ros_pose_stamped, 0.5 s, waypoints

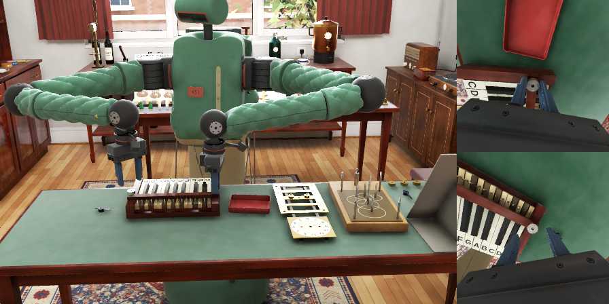R 711 -164 914, 0 0 -100, 75 -66 0, 54. L 676 100 878, 0 0 -100, 100 -1 0, 24. Base. Camera 2026 286 1490, -93 -10 -34, -10 99 -1
right_pose: {position: {x: 0.7112, y: -0.1636, z: 0.9140}, orientation: {x: 0.912, y: 0.410, z: -0.002, w: 0.001}}
right_gripper: {position: 0.0540}
left_pose: {position: {x: 0.6764, y: 0.0997, z: 0.8775}, orientation: {x: 0.711, y: 0.703, z: 0.000, w: 0.001}}
left_gripper: {position: 0.0243}
base: {forward: 0.0000, left: 0.0000, turn_left: 0.000}

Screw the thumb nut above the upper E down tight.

right_pose: {position: {x: 0.7128, y: -0.1629, z: 0.9144}, orientation: {x: 0.913, y: 0.409, z: -0.001, w: 0.001}}
left_pose: {position: {x: 0.6764, y: 0.0995, z: 0.8779}, orientation: {x: 0.711, y: 0.703, z: 0.001, w: 0.001}}
left_gripper: {position: 0.0000}
